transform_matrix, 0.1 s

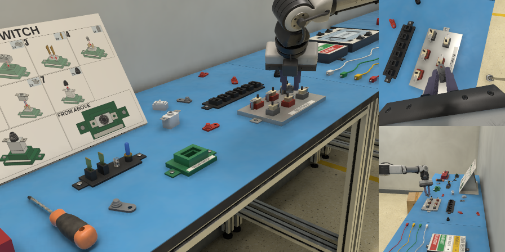R 701 -293 82, 5 -52 -85, -100 -8 -1, 17. Base. Camera 599 644 379, 34 -85 -40, -94 -35 -6
matrix: 0.064 -0.997 0.047 0.701 -0.848 -0.079 -0.523 -0.293 0.526 -0.006 -0.851 0.082; gripper: 0.017
base: 0.000 0.000 0.000

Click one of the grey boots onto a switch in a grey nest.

matrix: -0.201 -0.973 -0.117 0.689 -0.827 0.232 -0.512 -0.349 0.526 -0.006 -0.851 0.081; gripper: 0.016
